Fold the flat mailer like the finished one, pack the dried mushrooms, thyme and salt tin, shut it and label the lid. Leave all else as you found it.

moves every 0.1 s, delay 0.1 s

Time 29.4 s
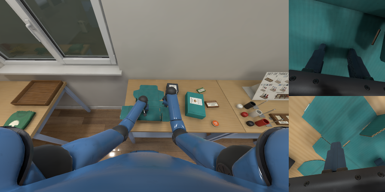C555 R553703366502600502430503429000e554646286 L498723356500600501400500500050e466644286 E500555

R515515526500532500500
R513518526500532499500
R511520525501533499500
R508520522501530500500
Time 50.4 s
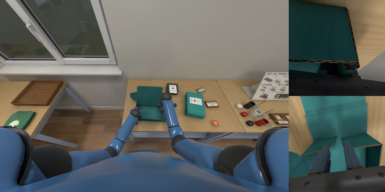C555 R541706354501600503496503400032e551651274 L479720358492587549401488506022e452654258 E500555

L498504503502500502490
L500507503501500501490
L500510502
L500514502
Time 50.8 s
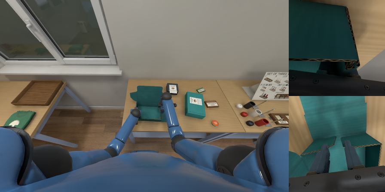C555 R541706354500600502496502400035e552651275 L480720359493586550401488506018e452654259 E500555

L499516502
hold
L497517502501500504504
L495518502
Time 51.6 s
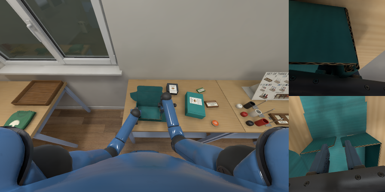C555 R540706355500600503497503400035e551651275 L479721359492587549401487507022e452654260 E500555

hold
hold
hold
R495513502 L498512503502499501494
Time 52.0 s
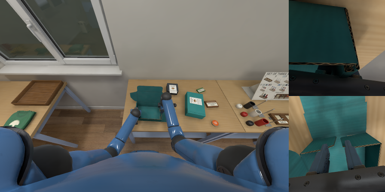C555 R541706355500600503497503400035e552651275 L479721359492587549401487507022e452654260 E500555

R489512502 L499508503
R486512502
R488510503 L499508503
R494501502
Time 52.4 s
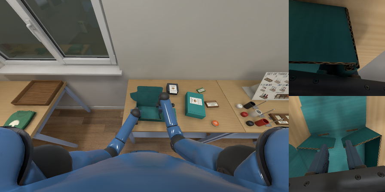C555 R535707354500600502497502400038e550651275 L480720358493587549401488506018e453654258 E500555

R501490502499502500484
R511479501499514500500 L499508503502499502497
R523474499500527500469
R534483497500532500500 L498508502
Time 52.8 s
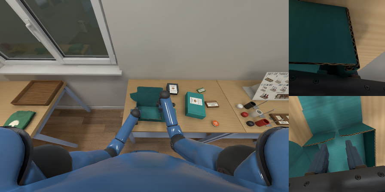C555 R540698353500600501476501403038e551651274 L480720358493587549401489506018e452654257 E500555

R541495496500533499462
R544501497500533499500
R544505497500533499500
R541511497500533499500
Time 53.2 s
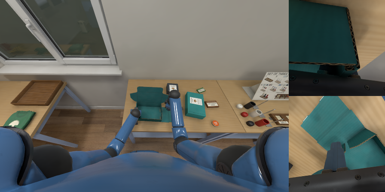C555 R558697351502600501432502427000e556652271 L480720358493587549401489506018e452654257 E500555

R539518497500533499500
R536524498501533499500
R533529499501533499500
R532531499500532499500
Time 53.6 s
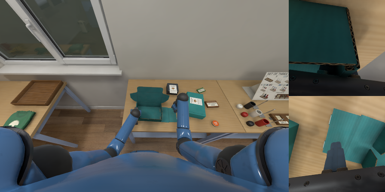C555 R574707349503600501405503470000e559652270 L480720358493587549401489506018e452654257 E500555

R530528500500530500500
R518517500501519500500
R506506501
hold
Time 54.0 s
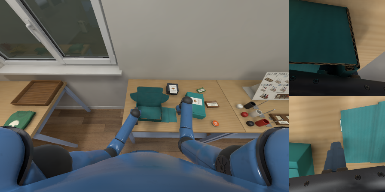C555 R583715349503600501400503499000e561651271 L480720358493587549401489506018e452654257 E500555

hold
R500513503
R501525504
R501522503
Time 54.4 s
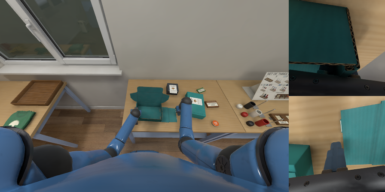C555 R583720350503600501400503499000e562651273 L480720358493587549401489506018e452654257 E500555

R500514502
R498507501
R496502502
R495501502
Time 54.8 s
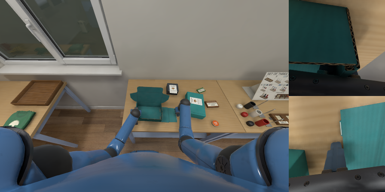C555 R582723350503600501400503499000e562651273 L480720358493587549401489506018e452654257 E500555

R496501502
R497501501499500500500
R497500501
R497497501
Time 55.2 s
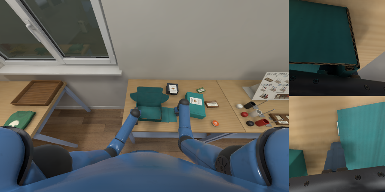C555 R581723350504600500400504499000e561651273 L479720358493587549401489506018e452654257 E500555

R497495501501499501500
R497496501506499501500
R497498501511500501500
R497499501513500501500
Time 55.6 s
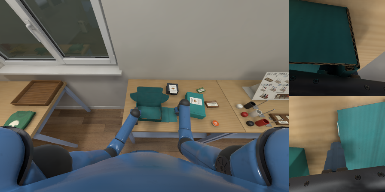C555 R581721350504599509400504500000e560652268 L479720358493587549401489506018e452654257 E500555

R496500501512500501500
R496500500507507501500
R496499500503513502500
R497494500500509508500
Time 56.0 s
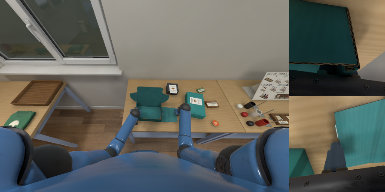C555 R581720350506598521401504511000e558654261 L480720358493587549401489506018e452654257 E500555

R497489501500502515500
R495487501499500519500
R493488501499500520500
R492490502499499519500
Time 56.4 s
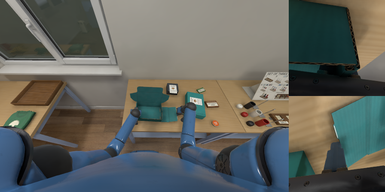C555 R579715350482596520403479513000e561653264 L480720358493587549401489506018e452654257 E500555

R491492502499499519500
R490494502499498519500
R488496502499497518500
R481501503500496512500
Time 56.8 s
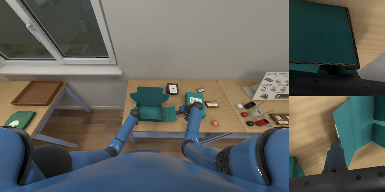C555 R576711350456588518412454510000e566652269 L480720358493587549401489506018e452654257 E500555

R475504503501496505540
R475496502501497500540
R479484503501498497540
R477478503500499497540
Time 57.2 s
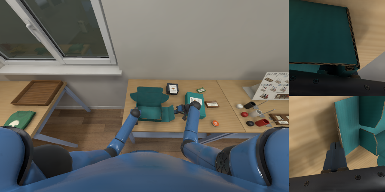C555 R566709351454587517412453506015e563652267 L480720358493587549401489506018e452654257 E500555

R473478503500499498540
R471483503500500498531
R471490503500500498500
R472498503500500498500
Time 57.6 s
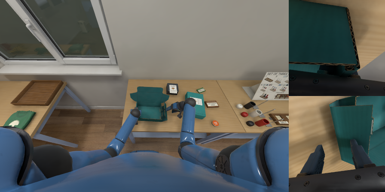C555 R554701351458589517410456505060e560653265 L480720358493587549401489506018e452654257 E500555

R474505503500500498487
R476510503499500496500
R476512503499500494488
R476510503500500490500
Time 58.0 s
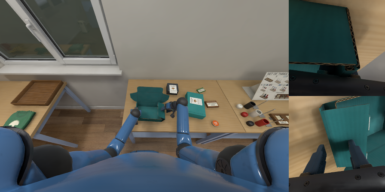C555 R543703352463592516408462506047e557654263 L480720358493587549401489506018e452654257 E500555

R477508503501500485500
R484510503504501483500
R494514503507502483503
R500516504509501484500
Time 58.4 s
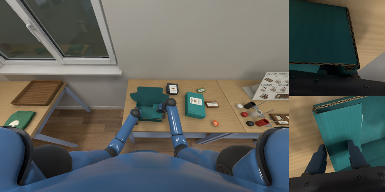C555 R536707353487596523401485506048e554654260 L480720358493587549401489506018e452654257 E500555

R503516504511501486500
R505515504513501487496
R505515504513500489487
R506514504510499492500
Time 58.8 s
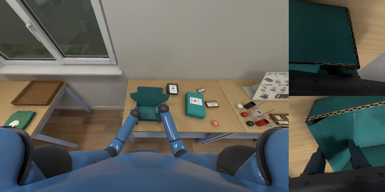C555 R537713354506591541400503506050e554655253 L480720358493587549401489506018e452654257 E500555

R508511504507499495479
R507507503505500496500
R506505502504500494490
R508505502502500494490
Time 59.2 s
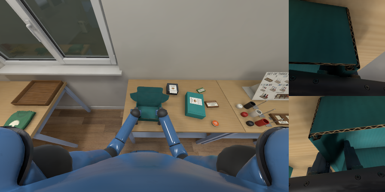C555 R539715355510587549400509505029e554655250 L480721358493587549401489506018e452654258 E500555

R509506501500501494490
R509508501
R509510501499501494490
R509514501
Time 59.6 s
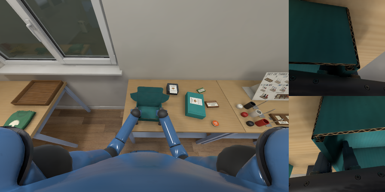C555 R541715355510586550401509504024e555655250 L480721358493587549401489506018e453654258 E500555

R507519501
R506523501
R505522501498501496500
R503516501
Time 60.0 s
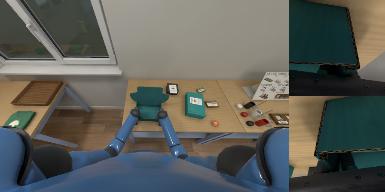C555 R541719355513586550401512505019e554655250 L480720358493587549401489506018e452654258 E500555

R502514501499500497490
R502513501499501497491
R502512501499501498491
R502512501
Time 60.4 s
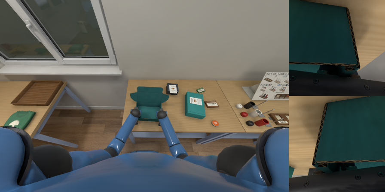C555 R541720355511586550401510506017e554655251 L480721358493587549401489506018e452654258 E500555

hold
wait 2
R500502503500500500500 L500502503500500500500
hold
hold
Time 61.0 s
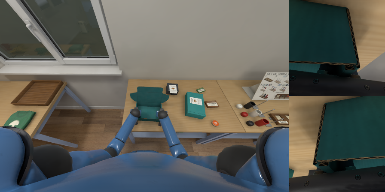C555 R541720354509587549400507506015e554655250 L480720358495588548401491506017e452654257 E500555

R501502501500500497510
R501502500500500497503
R501502500500500497519 L500501501501500502517
R501501500
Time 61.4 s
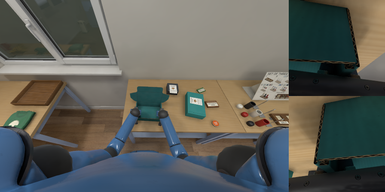C555 R541720355509587549400507506025e554655250 L480720358494587548401490506017e452654257 E500555

R500499501 L500499501
R500490501 L500489500
R500478501 L499478500501500501500
R500466499 L499465500
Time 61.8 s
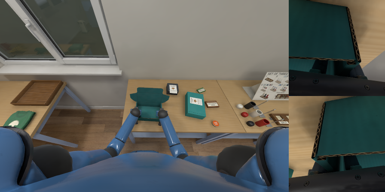C555 R541717354511587549401509506034e554655249 L480717357493587549401489506034e452654256 E500555

R500457499500500500509 L499458500
R514462497500506502500 L489461494499499499500
R534474494499514504509 L474471486498499499497
R546481491498519505500 L465477482497499498500
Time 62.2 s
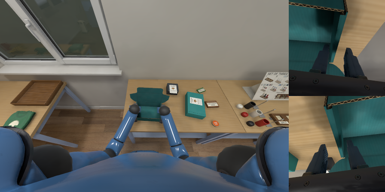C555 R546701353512587548401507512050e555655247 L476700355494587548401490506034e450655252 E500555

R548483489498520505510 L464478482497498498500
R549486487498520505500 L464478481496498499500
R549489484498520506509 L464480479496498499500
R549494481498520506500 L464484476497498498500
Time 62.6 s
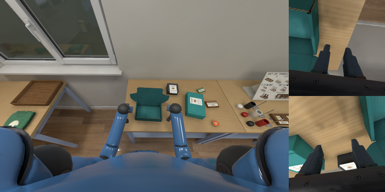C555 R567693348518590541409500541069e555655246 L461690347495590543400493504031e447655244 E500555

R548497478498520505509 L465489472497498498500
R548499476498520505500 L466494468496498498500
R547499476498520505510 L468498466496498499500
R547499476498520505500 L469500465497498499500
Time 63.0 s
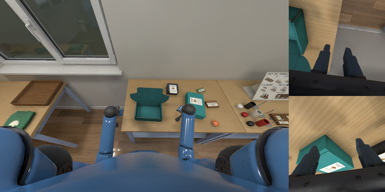C555 R588692339520592532425493566087e555655245 L445686334498592539400497501031e448654233 E500555

R547499476497520505504 L469500465497498498500
R547500477497520506500 L479500476
R548500477498520506500 L492501491
R548500477498520505500
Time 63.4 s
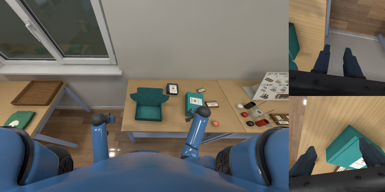C555 R608691329520595523449490585094e557655250 L435686322499593536400499500031e452652225 E500555

R547500477498519505500
R546499478498519505500
R546498477497520505500
R546498477497519505500
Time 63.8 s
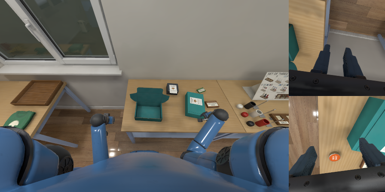C555 R629691319517597515477490597094e566654256 L435686321499593536400499500031e452652225 E500555

R546499477498519505500
R546499477498519505500
R545499477498519505500
R545498477498519505500
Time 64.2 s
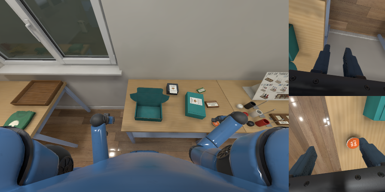C555 R650691309512599507507492599094e580650262 L435686322499593536400499500031e452652225 E500555

R545498477498519505500
R545498478498519505500
R544498478498518505500
R531498484498512503500
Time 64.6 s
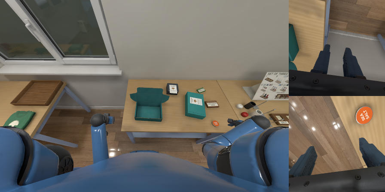C555 R670690299505600502536497593094e597642265 L435686322499593536400499500031e452652225 E500555

R512499494499505501500
hold
L498500500499500500500
hold
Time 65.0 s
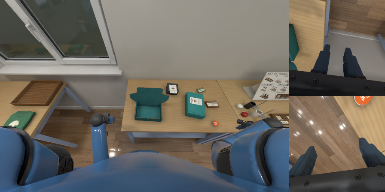C555 R675690296502600500543499590094e600641265 L435686321499593535400499499031e451653225 E500555

R500500500
hold
hold
hold
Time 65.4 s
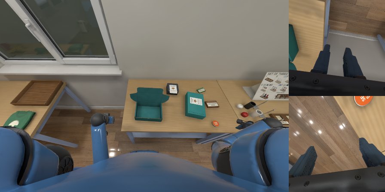C555 R675690296503600500543499590094e600641265 L435686321499594535400499500031e451653226 E500555

R500499499 L500499498
L499498496
R500499499 L499498497
R500500499
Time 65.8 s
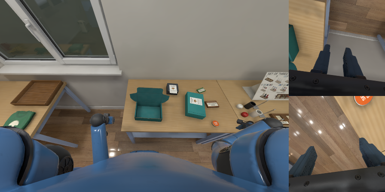C555 R675690296503600500543499590094e601641265 L435686320499594535400499499031e452652225 E500555

hold
hold
hold
B500498503
B499492510
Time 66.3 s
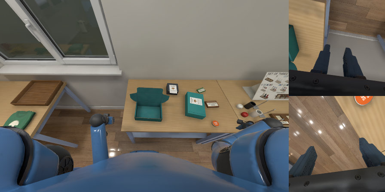C555 R675690295503600500543499590094e600641265 L434686320499594535400499499031e452652225 E500555

B498484520
B498476529
B497470537
B497464545
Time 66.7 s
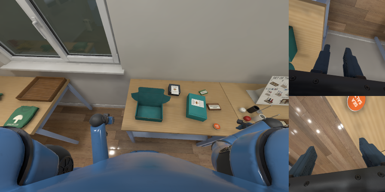C555 R676689296503600500543499590094e603641266 L435686321499594535400499499031e455652224 E500555

B497460551
B497456555
B497455557
B497455558
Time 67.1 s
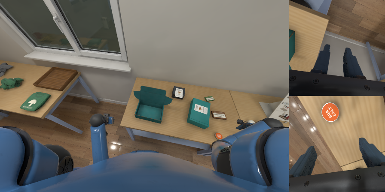C555 R675690296503600500543499590094e602641267 L435685321499594535400499500031e454652224 E500555

B497456557
B497458553
B497461549
L499500500 B497466543
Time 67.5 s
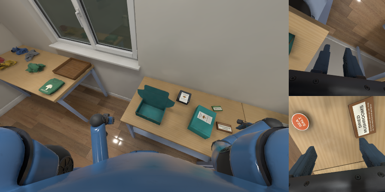C555 R675690296503600500543499590094e601641267 L434685321498594535400499500031e453652224 E500555

B498472536
B498479527
B499486518
B499494508
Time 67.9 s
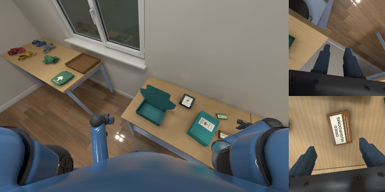C555 R675690295502600500543499590094e600641265 L434685320498594535400498500031e451652224 E500555

hold
hold
hold
hold
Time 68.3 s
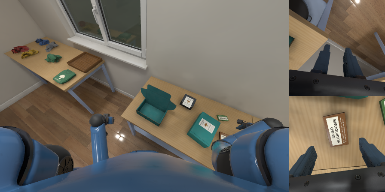C555 R676689295503600500543499590094e601641265 L435686320499594535400499499031e452652225 E500555

hold
R502521498500500501500
R502540496500501502500
R501547496500501502500
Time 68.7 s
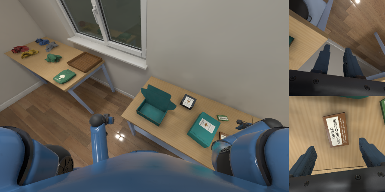C555 R675696295501600500543499590094e601640265 L434685320499594535400499500031e452652225 E500555

R501543498500501501500
R500526499
hold
R500500500
